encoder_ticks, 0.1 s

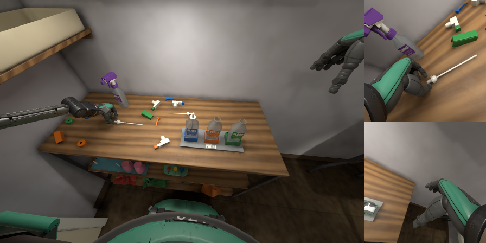R joints 72 79 -40 117 71 -88 42, 477 -351 355, 0 0 -100, 98 -18 0, 96, tips 15 -12 123, 21 106 124, 4 106 125, -13 107 122, -28 104 102. L joints 85 78 -108 94 61 -27 37, 509 432 34, 0 0 -100, -100 -2 0, 12, tips 15 -28 125, 15 -65 125, 6 -44 75, -10 -41 66, -21 -39 60. Torso joints 259. Base. Camera 126 9 546, 62 8 -78, 11 -99 -1
2866,2944,1590,3375,2858,1042,2525,96,15,-12,123,21,106,124,4,106,125,-13,107,122,-28,104,102,3012,2941,816,3117,2740,1739,2466,12,15,-28,125,15,-65,125,6,-44,75,-10,-41,66,-21,-39,60,259,0,0,2048

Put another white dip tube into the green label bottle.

2866,2945,1590,3375,2858,1042,2525,96,15,-12,123,21,106,124,4,106,125,-13,107,122,-28,104,102,2993,2928,813,3103,2718,1758,2489,12,15,-28,124,14,-66,125,6,-44,75,-10,-41,66,-21,-39,60,259,0,0,2048
